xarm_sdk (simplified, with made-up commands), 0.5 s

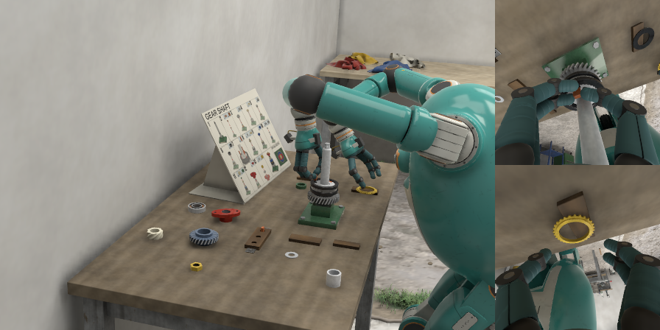R 285 -245 53, -57 9 -82, -28 -96 9, 79, tips 0 -49 145, 12 47 146, -12 47 146. L 415 -1 119, -22 0 -98, -46 -88 10, 5, tips 0 13 130, 12 -7 130, -12 -11 131. Camera 60 1807 766, 28 -91 -32, -95 -30 3
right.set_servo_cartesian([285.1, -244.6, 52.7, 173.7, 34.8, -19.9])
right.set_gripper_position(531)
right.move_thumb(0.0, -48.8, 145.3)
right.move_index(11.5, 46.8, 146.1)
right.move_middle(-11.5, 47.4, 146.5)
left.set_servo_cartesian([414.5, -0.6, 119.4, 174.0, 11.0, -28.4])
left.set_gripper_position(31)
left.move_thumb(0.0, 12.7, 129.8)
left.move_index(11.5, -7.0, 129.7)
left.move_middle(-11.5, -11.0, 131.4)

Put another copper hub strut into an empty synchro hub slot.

right.set_servo_cartesian([284.8, -244.5, 52.7, 173.7, 34.8, -19.9])
right.set_gripper_position(534)
right.move_thumb(0.0, -48.5, 145.3)
right.move_index(11.5, 47.2, 146.1)
right.move_middle(-11.5, 47.0, 146.5)
left.set_servo_cartesian([414.2, 0.3, 108.1, 174.0, 11.0, -27.0])
left.set_gripper_position(0)
left.move_thumb(0.0, 10.5, 128.0)
left.move_index(11.5, -7.4, 129.7)
left.move_middle(-11.5, -6.5, 128.8)
